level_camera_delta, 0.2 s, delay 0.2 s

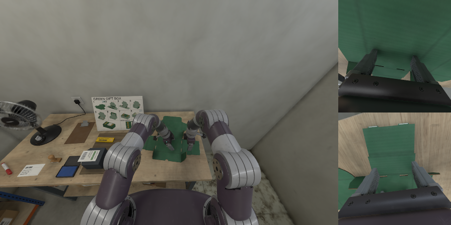R 148 758 454, 0 100 2, -1 2 -100, 79. L 27 798 477, 39 92 -3, 8 0 100, 82. Base. Camera 817, 0 69 72, 100 0 0

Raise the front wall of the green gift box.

R499499499500500500500 L500501498500499500501 B500500500
